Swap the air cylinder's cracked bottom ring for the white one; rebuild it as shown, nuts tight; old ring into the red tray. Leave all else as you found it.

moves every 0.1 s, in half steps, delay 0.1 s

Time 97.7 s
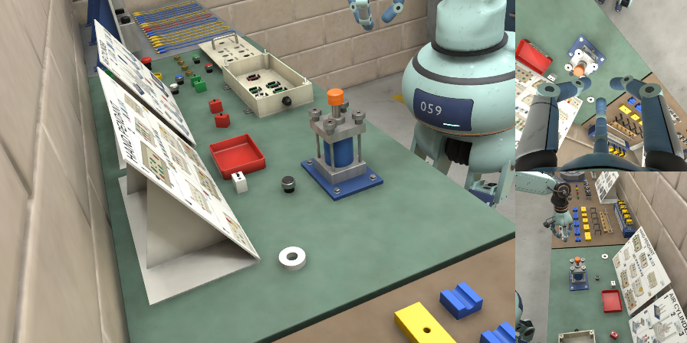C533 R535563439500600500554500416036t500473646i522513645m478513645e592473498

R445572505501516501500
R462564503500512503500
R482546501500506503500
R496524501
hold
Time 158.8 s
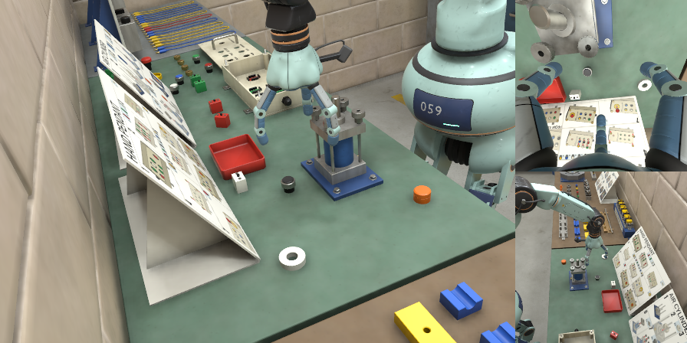C533 R502599424500600500472500404122t500431646i560535647m440534647e560494472

R509468527500514500500t500509500i493496500m507496500
R512470533500516500500t500513500i490494500m511494500
R513476534500516500500i490494500m511494500
R515480536500518500500t500506500i490494500m511494500
R516482537500520500500t500503500i490494500m511494500
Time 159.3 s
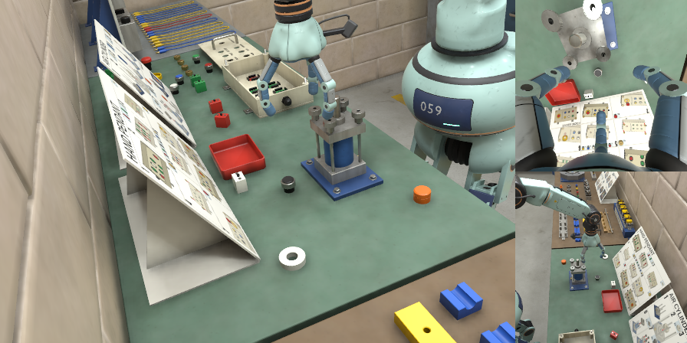C533 R504591432500600499459499409099t500443646i550529647m451529647e565488479

R516486540501518499500t500504500i490494500m510494500
R516490540501518499500t500506500i490494500m510494500
R514498539500518500500t500508500i490494500m510494500
R515508536500518500500t500509500i490494500m510494500
R511524526501512499500t500512500i490494500m510494500
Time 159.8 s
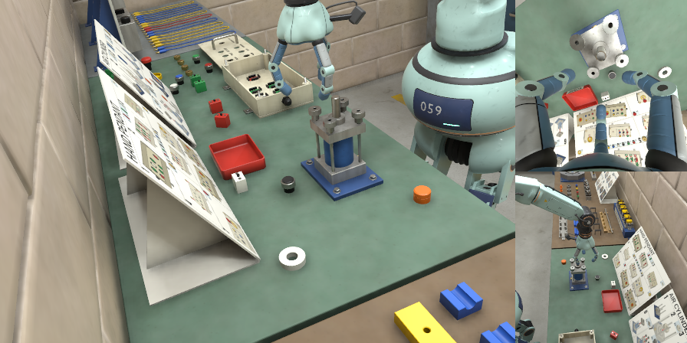C533 R509589443500600499443499418071t500451646i536521647m465520647e570483485

R505530511501506499500t500512500i489494500m511494500
R501520504t500512500i491495500m504497500
Rt500511500i495497500m505497500
Ri499499500m501500500
R500500500t500502499i494496498m508496498
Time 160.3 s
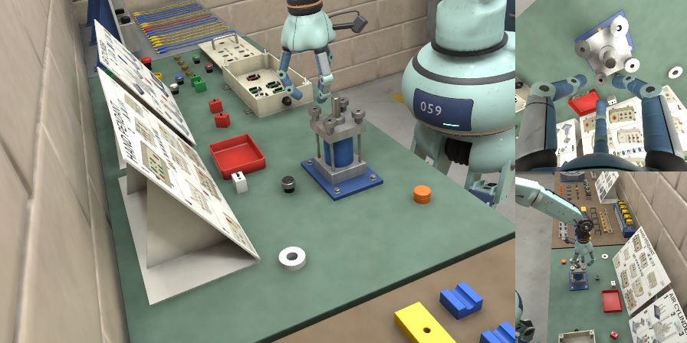C533 R510593446501600500440500420041t500469646i523514647m476514647e570483486

Rt500504500i499499500m502499500
Rt500504499i495497498m505497498
Rt500499501i501501501m498501501
Rt500501500i498499500m501499500
Rt500505498i493496497m507496497
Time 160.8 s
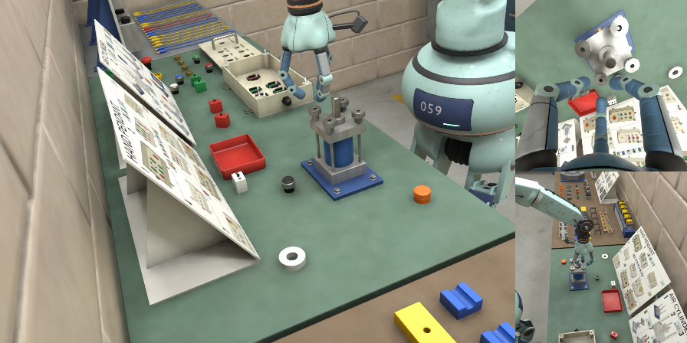C533 R510593446501600500440500420034t500472646i520512646m480512646e570483486

Rt500501500i500501500m499500500
Rt500501501i503502501m497502501
hold
hold
hold
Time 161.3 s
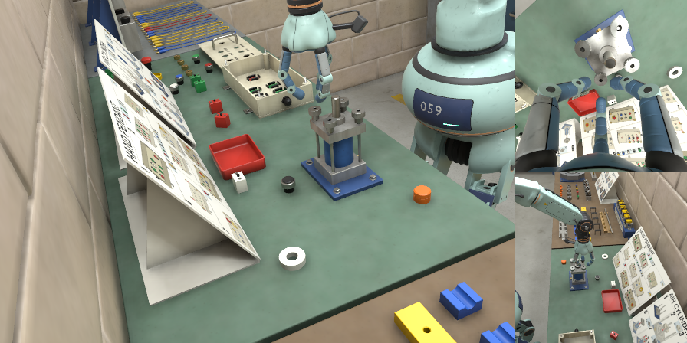C533 R510593446501600500440500420034t500475647i521512646m479513646e570483486

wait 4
Ri501500500
hold
hold
R500506500
R500522500
R500538500
R500542500
R501534499
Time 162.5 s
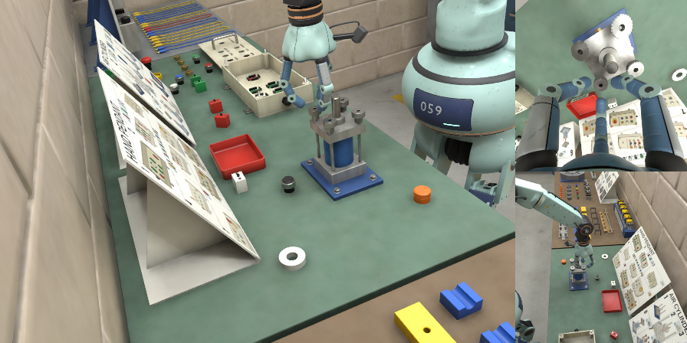C533 R510599446501600500440500420034t500475647i522513647m478513646e568484484

R501518499
hold
hold
Rt500505500i496498500m504498500
hold
Rt500505500i496498500m504497500
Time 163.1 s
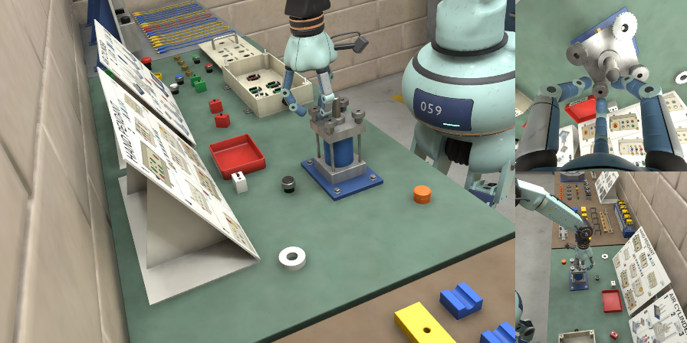C533 R510602445501600500440500420033t500476647i522512647m479512647e566485483

Rt500505500i496498500m504497500
Rt500505500i496498500m504497500
Rt500500499i496498500m501500500
Rt500499499i496497500m500500499
Rt500503499i499499499m503498499
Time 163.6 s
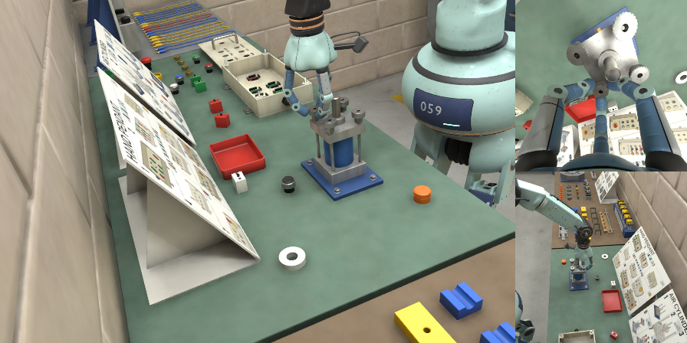C533 R510602445501600500440500420022t500481647i516509647m483510647e566485483

Rt500509497i493496496m509494496
Rt500513496i489494494m514492494
hold
R500500500t500510496m512492494
hold
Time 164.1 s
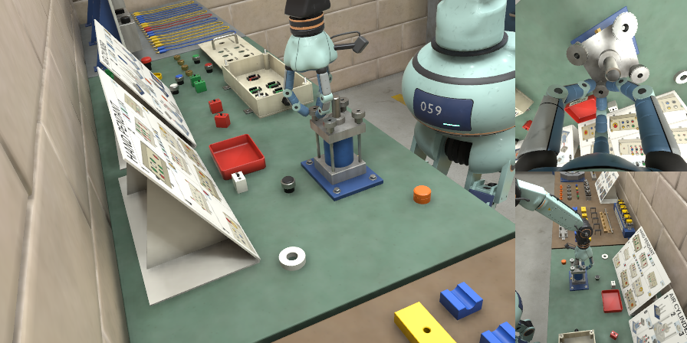C533 R510602445501600500440500420019t500483647i515508646m484510647e566485483

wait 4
R500496500
R500492500
hold
Ri489495494m511491493
hold
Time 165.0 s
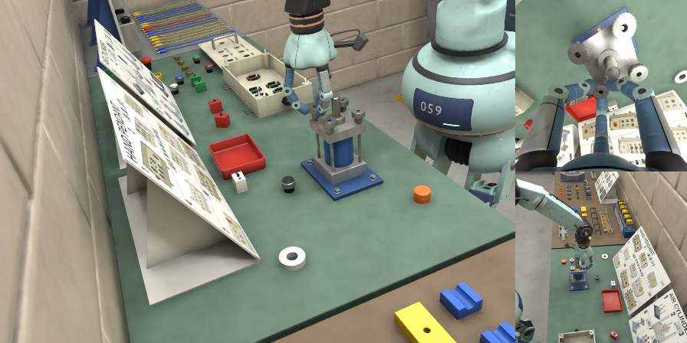C533 R510601445500600500440500420019t500483647i515508646m484510647e567485483

hold
R500474500
R500446500
R500436500
R499442496t500511495i489493494m513491493
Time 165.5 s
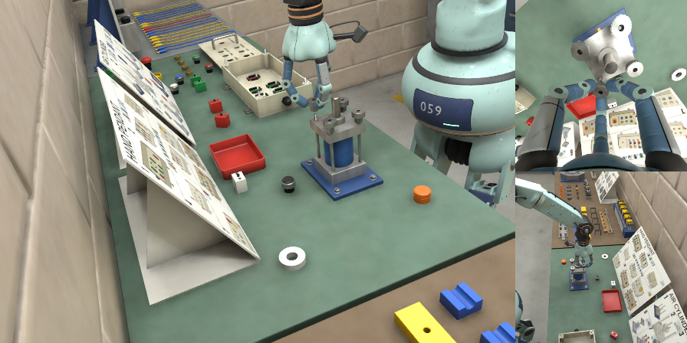C533 R510596445500600500440500420019t500483647i514509646m484509646e569483485

R499462476t500513494i487492493m515490492
R501486455t500514493i485491492m517489491
R502514429500502500500
R501534411
R501550405t500512494i488493493m514490492
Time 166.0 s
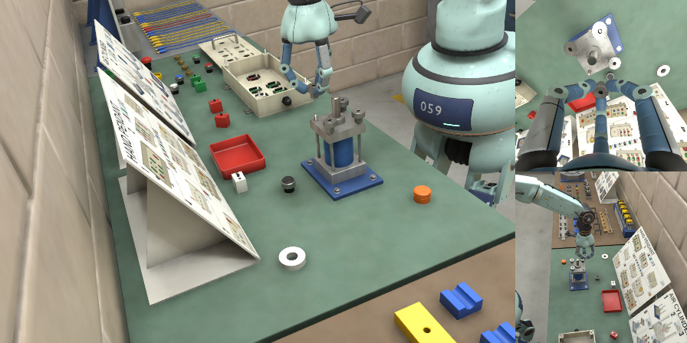C533 R510588436500600500439500420019t500483647i514508646m484509646e570484483

R501562411t500513494i486492492m516489491
R502572421i485491492
R503578431
R503586442
R501592455
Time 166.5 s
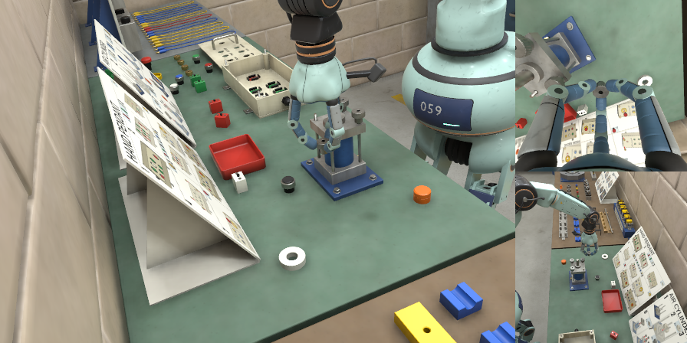C533 R511606414501600500439501421019t500483647i514509646m484509647e561497466

R500596467
R499590479
R502576490
R502556496
R500532500
